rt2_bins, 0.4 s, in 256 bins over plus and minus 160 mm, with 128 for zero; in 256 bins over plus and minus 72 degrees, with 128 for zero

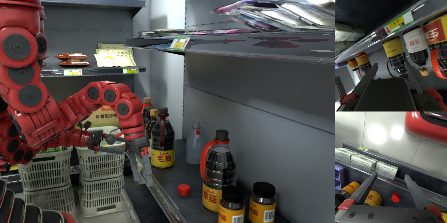R 440 -155 110, 12 -20 -97, -20 95 -23, 80. L 452 195 98, 91 -37 -18, 40 88 26, 77. Camera 209 -949 532, 36 90 -24, 93 -36 1

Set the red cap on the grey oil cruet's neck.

0 159 119 140 90 117 162 0 148 88 124 186 123 98 13
